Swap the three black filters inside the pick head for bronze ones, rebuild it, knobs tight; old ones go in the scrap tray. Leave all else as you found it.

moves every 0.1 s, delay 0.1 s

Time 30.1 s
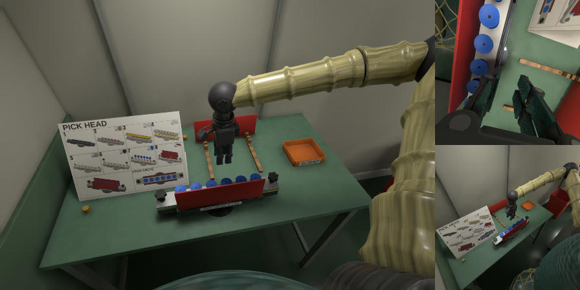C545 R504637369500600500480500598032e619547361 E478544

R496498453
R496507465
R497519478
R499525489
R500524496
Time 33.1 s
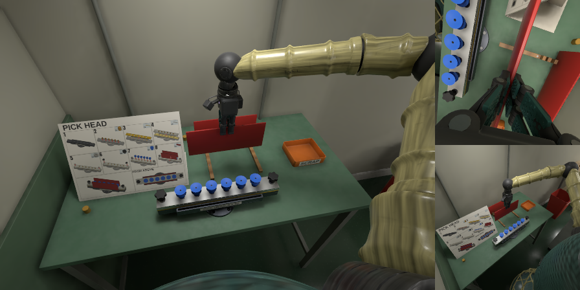C545 R508630405499600498480502598005e618547362 E478544

R504515547e487510511
R505515546
R505515543
R504515538
R502518526
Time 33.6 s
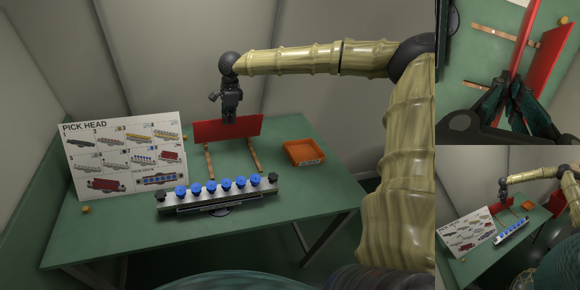C545 R511639429499600498480502598005e610552368 E478544

R500520513
R499512505
hold
R500499499
hold
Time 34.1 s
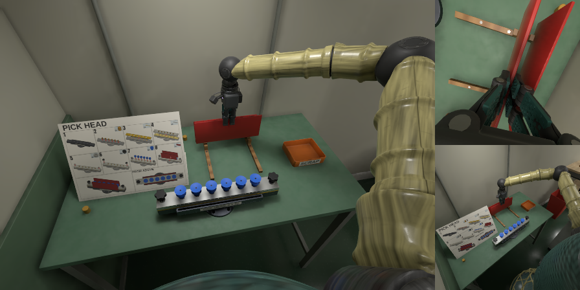C545 R511645433499600499480501598005e608554369 E478544

hold
hold
R499500499
R499501498
R499503498
R500503498
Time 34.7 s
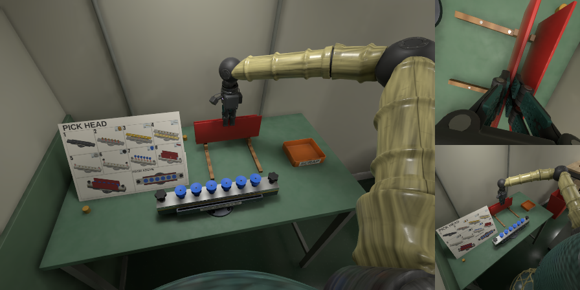C545 R511646433499600499480501598005e608554369 E478544

R500503499
R499503500
R499502500
R499500501502500500500
R499501502
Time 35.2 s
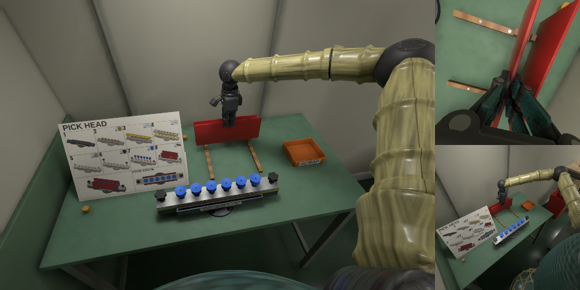C545 R511647433499600500480500598005e608555369 E478544

R499501502
R499500501
R499501500
R500503499
R500504498500500500500
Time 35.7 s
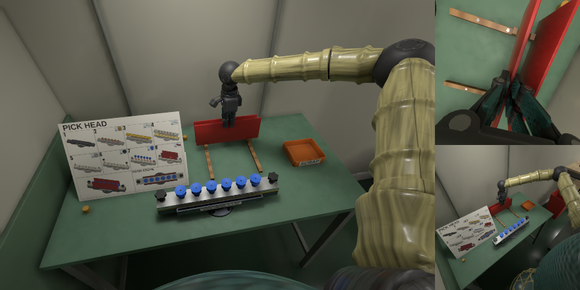C545 R511649434499600501480499598005e607555370 E478544

R500504498499500500500
R500504499
R499504499
R499504499
R500504499
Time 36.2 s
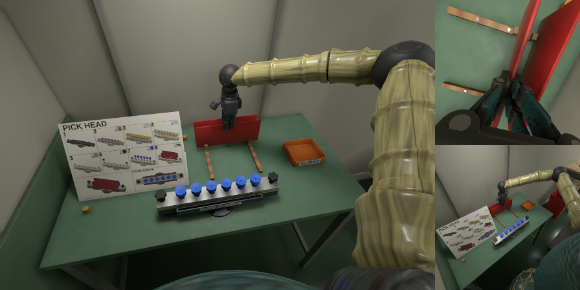C545 R511652433499600500480500598005e607556370 E478544

R500503499
R500503499
R499504499
R499503499499500499500
hold
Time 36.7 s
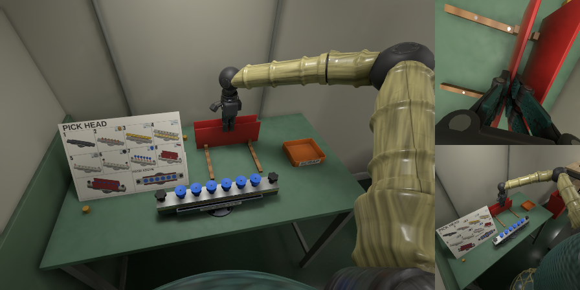C545 R511654433499600500480500598005e606557371 E478544

hold
R500499500500500500500
hold
hold
hold
R499500499500500500510
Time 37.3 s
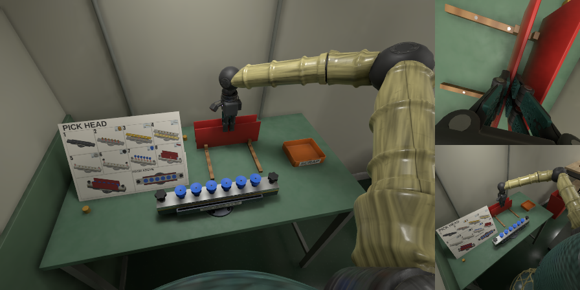C545 R511653433499600499480500598005e606557371 E478544

R499500499500500500507
R499499499500500500522
R499490500
R499476500
R496466501500503499500
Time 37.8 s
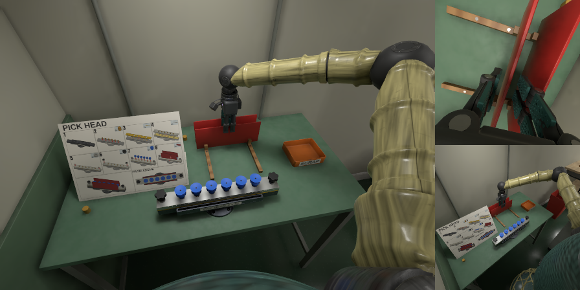C545 R511649433499600499480500598032e607555370 E478544

R491462505500507499500
R478470514500516500500
R466484522500525500500
R459500528500531500503
R457511530500533500500
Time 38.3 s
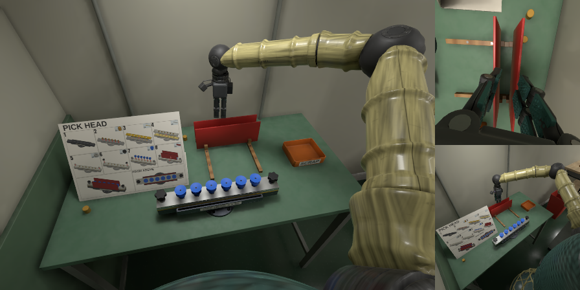C545 R498637443500600499517501599032e592549375 E478544

R457516529500533500500
R458518529501533500500
R463523525501529500500
R470530519501523500500
R482536512502514500500
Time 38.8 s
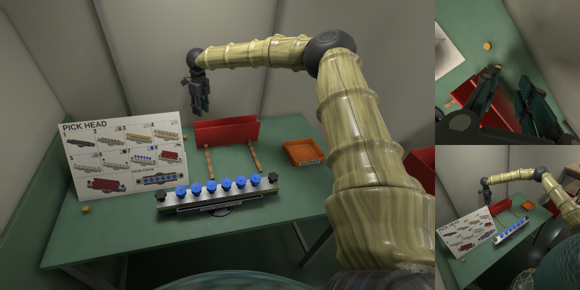C545 R477649457500600498567501574035e564556383 E478544

R493539505502506500500
R499536496498501500500
R500531487494500501500
R500525483493500501500
R500519484493500501500
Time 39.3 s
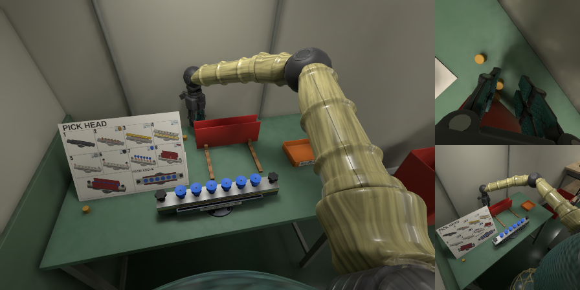C545 R475667454500600492571506570035e559566385 E478544

R499512489495500500500
hold
R500500499500500500500
hold
hold
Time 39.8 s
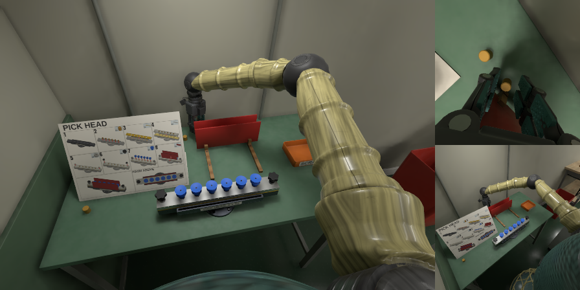C545 R474670452499599487571509570035e559568385 E478544

hold
hold
R500500500
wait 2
R500507499
R500514498
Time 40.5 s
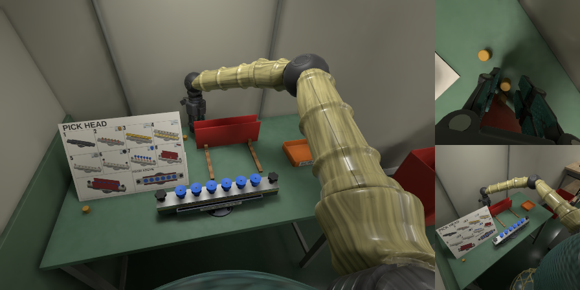C545 R475671452499599487571509570035e559569385 E478544

R500515498
R499510499
R499506499
R500503499
R500501499
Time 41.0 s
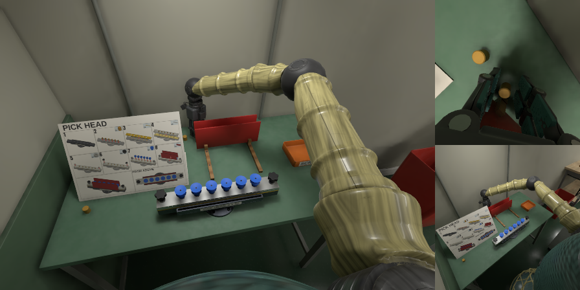C545 R475677451499599487571509570035e558572385 E478544

R500500499500500500465
hold
hold
hold
hold
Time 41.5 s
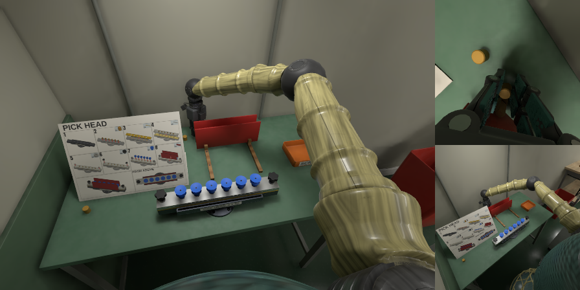C545 R475677451499599487571509570021e558572385 E478544

hold
R500488505502500500500
R500476511505500500500
R500469515508500500500
R501467516509500499500
R500463510506500499500
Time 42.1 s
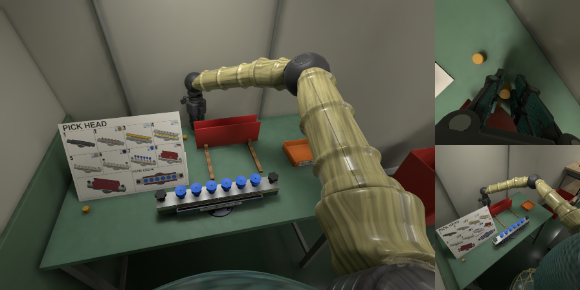C545 R475667456499600496571503570021e560564384 E478544

R500459502
R500457495500501500500
R501458487500504500500
R503464475500508500500
R505471463499512500500
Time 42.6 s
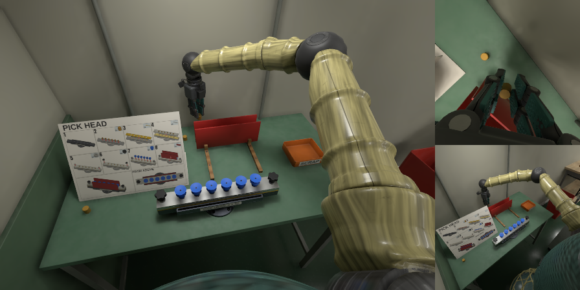C545 R475645454500600500574500567021e567550381 E478544

R506479455499514500500
R506483451499516500500
R506485449499517500500e526482489
R506485449499516500500
R506486449498516500500
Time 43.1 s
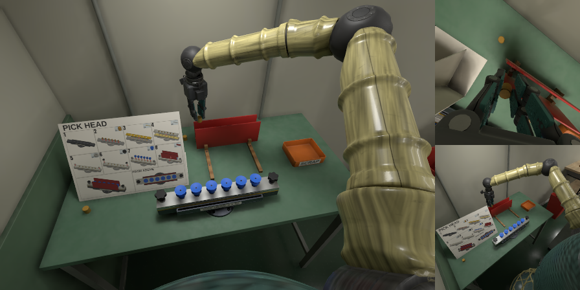C545 R479634428499600501590500543021e583538375 E478544

R506486449498517500500
R506486449499517499500
R506488450499516499500
R505497452499515500500
R505509456499514500500
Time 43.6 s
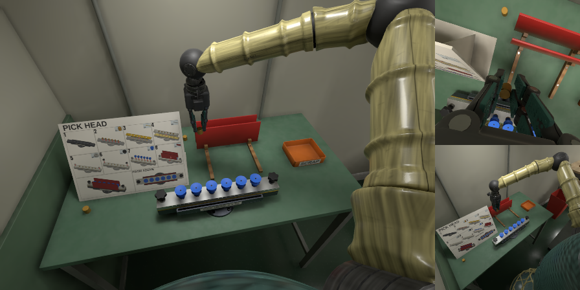C545 R483627401500600501599500513021e592528368 E478544

R504525469498510500500
R502536482499506500500e498514507
R500541492499503500500
R500541498
R500540499
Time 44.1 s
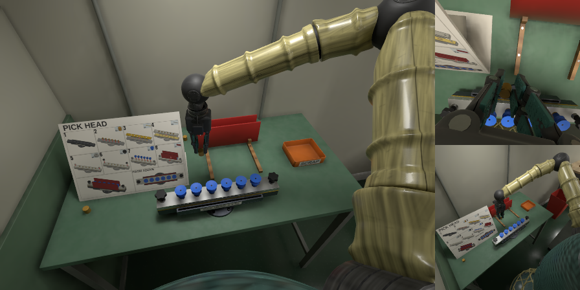C545 R484644389500600499600500500021e590534371 E478544

R500540499
R499540499
R498539499
R495535495498500503500
R491530491496500505500
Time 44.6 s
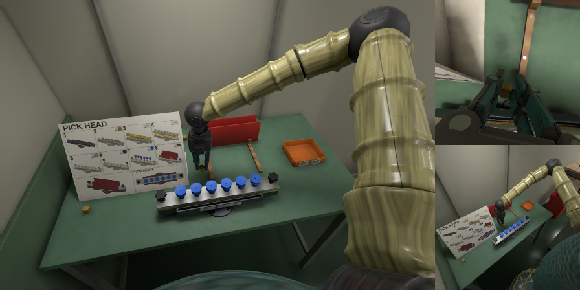C545 R484666388499600498600501500021e585544376 E478544

R490524490496501505500
R491519492496501505500
R495511496498500503500
R499504498500500501515
R500500499500500500500
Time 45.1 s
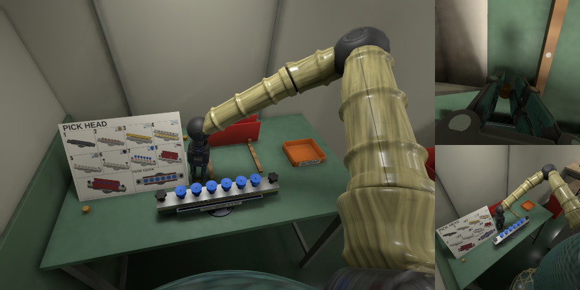C545 R480677385492599492600508499021e583551378 E478544

hold
hold
hold
hold
R500484500e507496497
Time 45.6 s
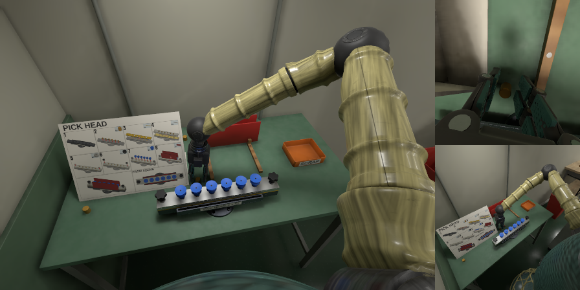C545 R480677384492599492600508499036e583551378 E478544

R499468500
R499459499
R499457497
R494457493500501500500
R489459487500503499505
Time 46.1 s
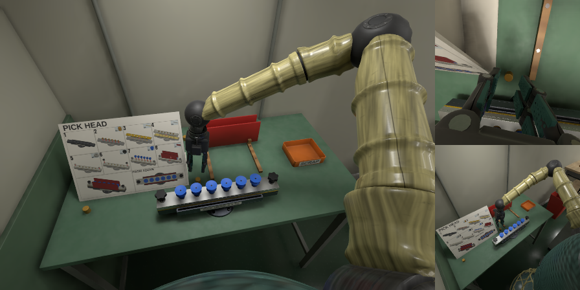C545 R479656383492599493600508498036e589541374 E478544

R480467475501506498500
R472477464502508497509
R467489457502510497500e459478502
R464497455502511497504e452483504
R465500456501510497500
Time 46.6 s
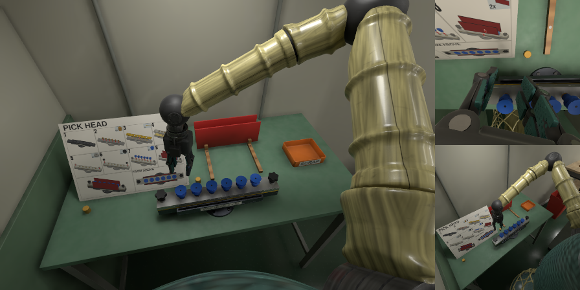C545 R464645364496600497598503482049e571528374 E478544

R468501459501509497500
R475507467501508498500
R482513475500506499500
R491518487
R497520496500500500503
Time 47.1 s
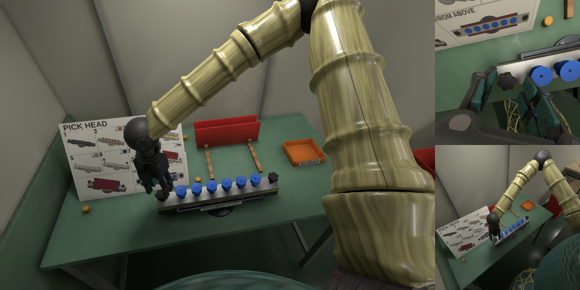C545 R453650348500600499595500470049e549525374 E478544

R500514500500500500500
R500506500500500500460
R500501500500500500460
R500500500500500500460
R500500500500500500463
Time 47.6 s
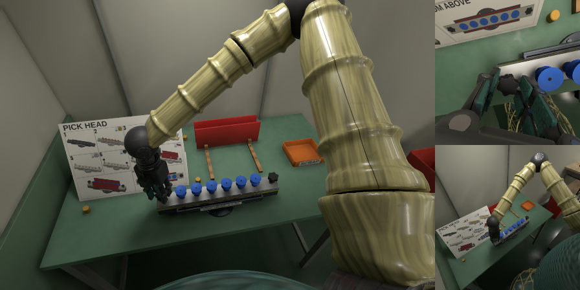C545 R453654348501600499595499470034e547527375 E478544

hold
hold
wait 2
R499500500500478501500
R500500500500456500500
R500500501500449500500e508513505
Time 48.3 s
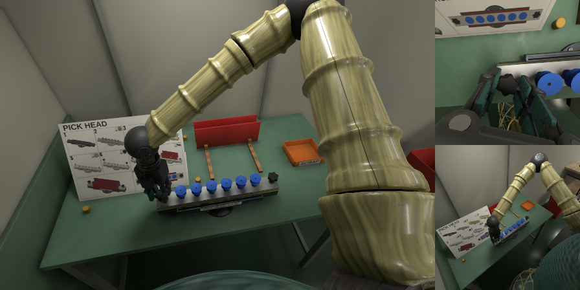C545 R453654348501600499600499502034e548529376 E478544

R499500501500449500500
R499500501500449500500
R499500500500449500500
R499500500500449500500
R499500500499449500500e505511504
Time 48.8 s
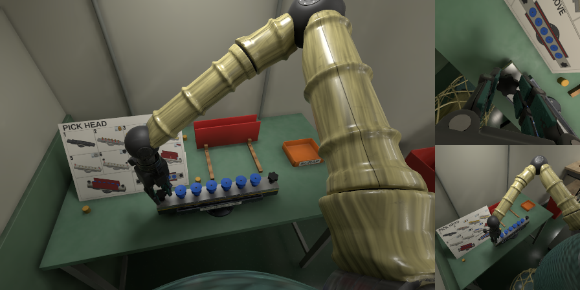C545 R453654348500600499555500584034e551533378 E478544

R499500500500448500500
R498500500500448499500
R498500500500449499500e503509503
R498500499500449500500
R499500499500449500500
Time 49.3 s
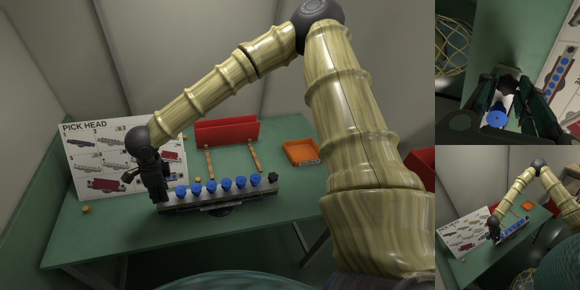C545 R453654348500600500461501592034e553538379 E478544

R499500499500449499500
R499500499500449499500
R499500499499448499500e502509503
R499500499500448499500
R499500498500449499500
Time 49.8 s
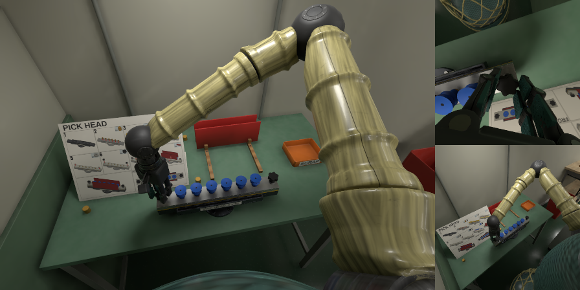C545 R453654348500600500402500519034e555542380 E478544

R499500498500449499500
R499500498500449499500e501507502
R500500498500449499500
R500500498500449499500
R500500499500449499500
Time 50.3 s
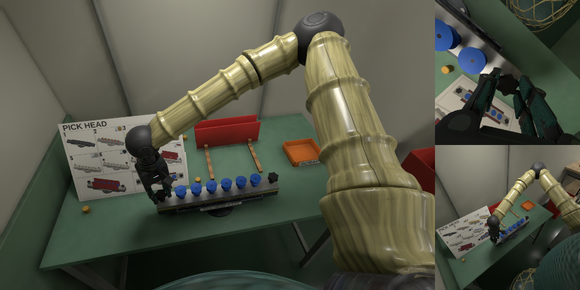C545 R452654348499600499430499429034e557544381 E478544

R500500499501449499500e500505501
R500500499501449499500
R500500499501450499500
R500500499501461499500
R500500499501477499517
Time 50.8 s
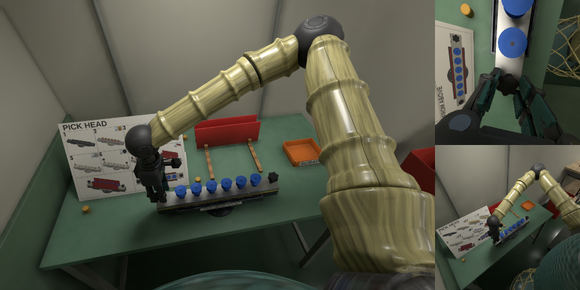C545 R452653348500600498513498401034e557546381 E478544

R500500499501490499500
hold
hold
hold
R500500500500514500500e502502501
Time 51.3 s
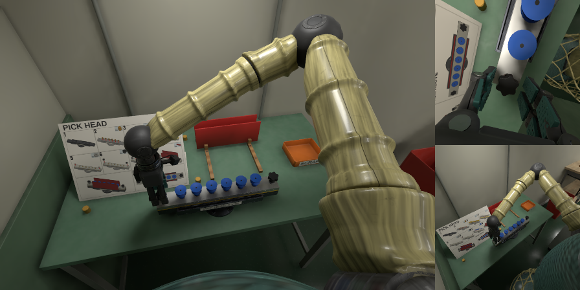C545 R452654348500600499521499402051e557546381 E478544

R500500500500535500500
R500500500500547500500
R500499500501550500500
R500499500501550500500e499497499
R500500500500551501500
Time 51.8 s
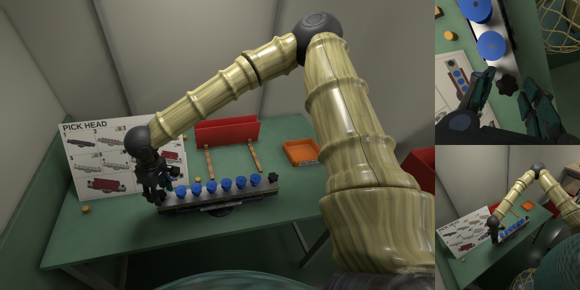C545 R453653348501600500442500418051e556544381 E478544

R500500500500551501500
R500500500500550500500
R500500499500550500500
R499500499500551500500
R499499500500551500500e499497500
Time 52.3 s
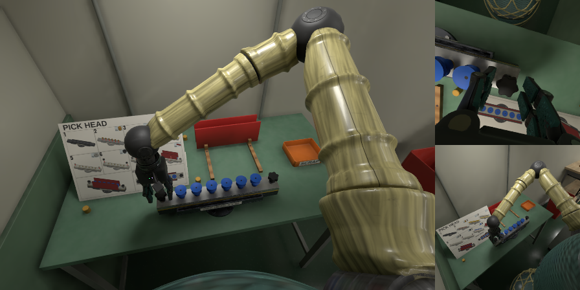C545 R453654348500600499400500503051e555541380 E478544

R500499500500551500500
R500500500500550500500
R500500499500550500500
R500500500500551500500
R500500500500551500500
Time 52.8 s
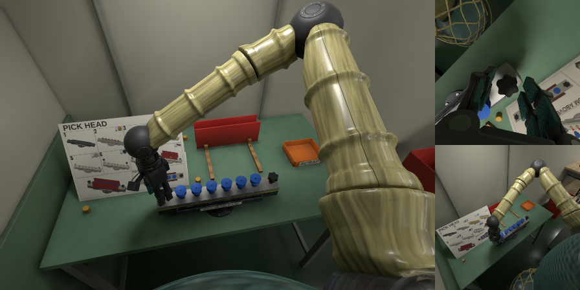C545 R453654348501600499447501585051e553539379 E478544

R500500500500550501500e498495498
R500499500501550500500
R500499500500551500500
R499499499500551500500e498495498
R499500499500550500500
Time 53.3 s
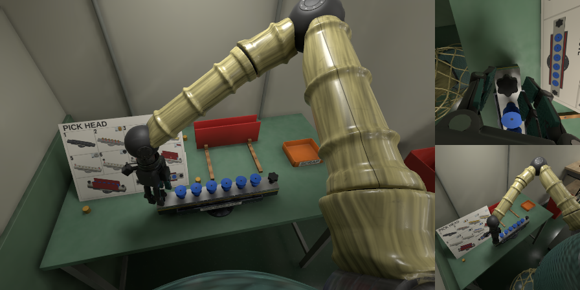C545 R453654348501600499541501591051e552535378 E478544

R500500500500550500500
R500500500500551500500
R500500499501551500500
R500500500501550500500
R500500500500550500500e496492497
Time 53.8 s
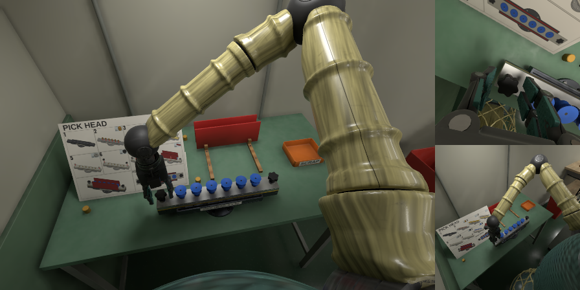C545 R453654348500600499598500518051e549529376 E478544

R499499500500545501500
R500499500500530500500
R500500499500514500460
R500500499500505500460
R500500500500501500460
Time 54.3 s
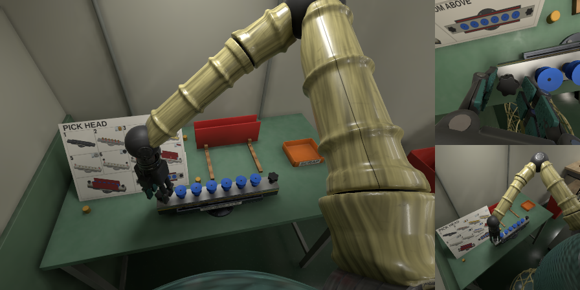C545 R453654348500600499595500469035e548527375 E478544

R499500500500500500490
R499500500500500500490
R500500500500499500490
hold
R500500500500500500500
hold
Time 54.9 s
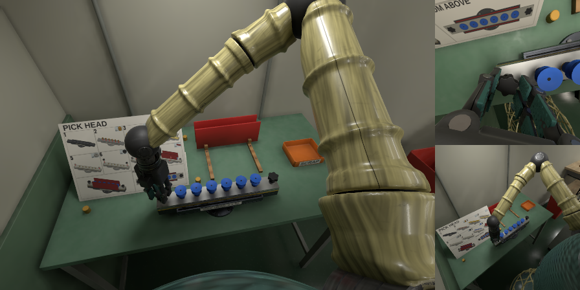C545 R453654348500600499595500470034e548527375 E478544

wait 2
R499499500500478500500
R499499500500457500500e507512505
R499499500500450500500
R499499500500449500500
R499500500500449500500
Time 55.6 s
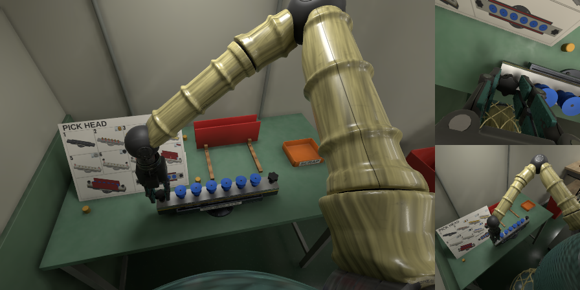C545 R453654348500600499592500539034e550531377 E478544

R499500500500449500500
R499500500500449500500
R499500500500449500500e503510503
R499500500500449499500
R499500500500449499500
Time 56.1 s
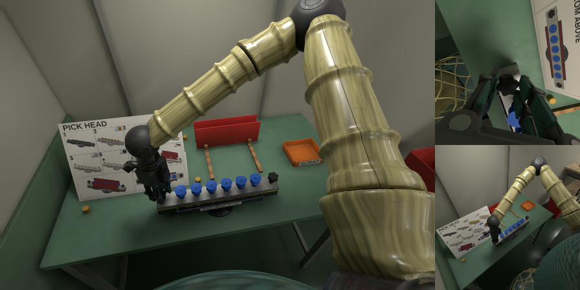C545 R453654348500600499519501598034e552536378 E478544

R499500500500449500500e503509503
R499500499500449500500
R499500499500449500500
R499500499500449500500e503508502
R499500499500449500500
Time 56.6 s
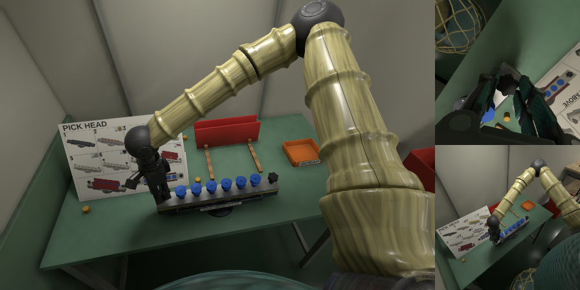C545 R453654348500600499429501570034e554540380 E478544

R499500499500449500500
R499500499500449499500
R499500499500449499500e501507502
R499500499500449499500
R499500499500449499500
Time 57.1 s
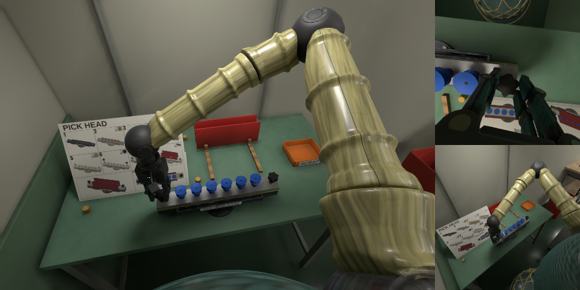C545 R453653348500600499402500480034e556543380 E478544

R500500499500449499500
R500500499500449499500e502507502
R500500499500449499500
R500500499501450499500
R500500499501450499500
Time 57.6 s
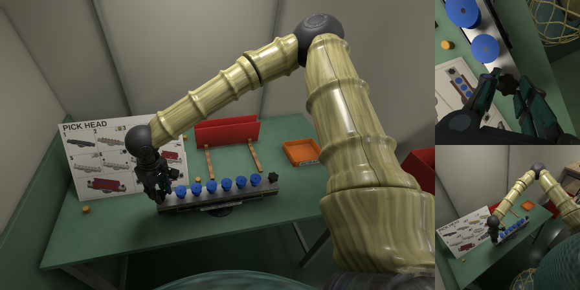C545 R452653348500600499462499407034e557545381 E478544

R500500499501449499500
R500500499501460500500e501504501
R500500499501478500516
R500500500501490500500
hold
